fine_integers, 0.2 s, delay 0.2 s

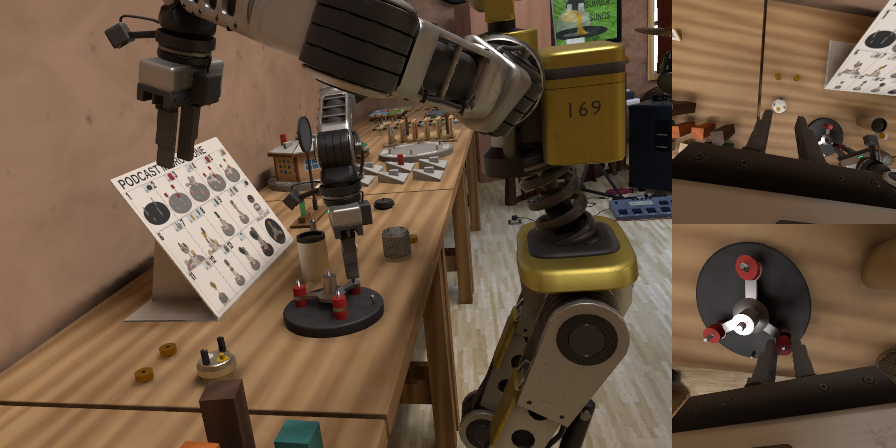R 309 64 883, -1 1 -100, 35 -94 -1, 21. L 446 321 1147, 34 -5 -94, -12 -99 0, 32. Base. Camera 29 1023 1256, 28 -92 -28, -96 -26 -13
30865,6354,88279,-30803,-5504,71,2069,44595,32057,114727,30636,-1872,5382,3225,0,0,0

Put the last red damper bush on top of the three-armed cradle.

30913,6273,87220,-30833,-5499,54,1084,44615,32019,114686,30638,-1874,5377,3225,-1,2,4
